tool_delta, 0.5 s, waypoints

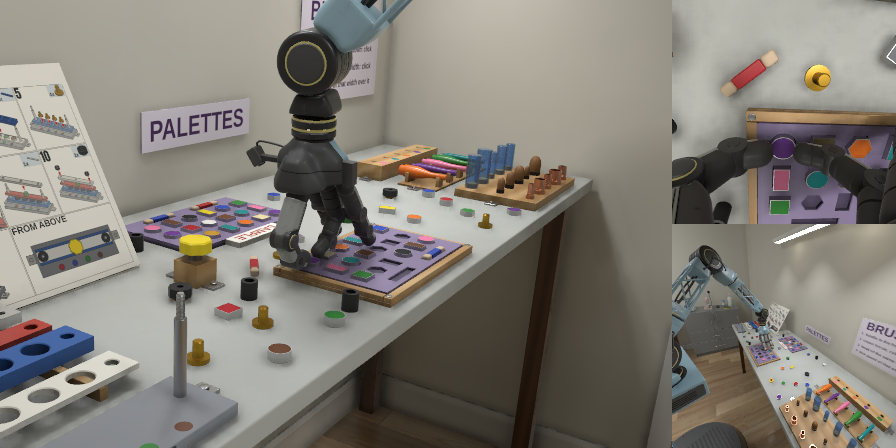R -12 358 1020, 3 100 5, 51 -6 86, 18, tips 0 -23 158, 30 117 164, 0 19 160, -30 115 165. Camera 375, 2 29 96, 100 -6 0

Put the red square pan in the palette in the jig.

R500490480500500502507t500496500i500506496m500505500r500507494
